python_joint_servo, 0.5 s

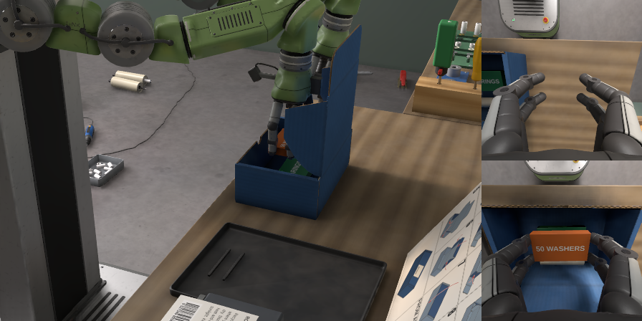R joints -30 0 66 37 47 -130 -14, 487 39 843, -2 -1 -100, -2 100 -1, 84, tips 18 -52 147, 18 48 147, -18 48 147, -18 -52 147. L joints 7 -10 81 31 58 -147 -39, 482 256 866, -18 0 -98, 1 100 0, 53, tips 19 35 147, 18 -34 147, -18 -34 147, -18 34 147. Torso joints 684. Base. Camera 835 -1090 1409, -33 82 -46, 93 38 1
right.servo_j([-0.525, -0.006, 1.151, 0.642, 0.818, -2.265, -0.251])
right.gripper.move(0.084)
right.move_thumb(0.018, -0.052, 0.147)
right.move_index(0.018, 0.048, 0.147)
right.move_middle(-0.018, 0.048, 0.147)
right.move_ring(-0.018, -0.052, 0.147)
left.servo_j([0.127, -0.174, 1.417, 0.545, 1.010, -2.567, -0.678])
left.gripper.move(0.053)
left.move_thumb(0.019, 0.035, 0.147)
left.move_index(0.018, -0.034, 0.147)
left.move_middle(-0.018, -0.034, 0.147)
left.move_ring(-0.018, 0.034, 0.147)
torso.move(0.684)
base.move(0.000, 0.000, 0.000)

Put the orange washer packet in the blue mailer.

right.servo_j([-0.521, 0.017, 1.006, 0.671, 0.716, -2.093, -0.359])
right.gripper.move(0.070)
right.move_thumb(0.018, -0.042, 0.147)
right.move_index(0.018, 0.033, 0.147)
right.move_middle(-0.018, 0.033, 0.146)
right.move_ring(-0.018, -0.036, 0.147)
left.servo_j([0.128, -0.174, 1.417, 0.544, 1.011, -2.567, -0.678])
left.move_index(0.018, -0.035, 0.147)
left.move_middle(-0.018, -0.035, 0.147)
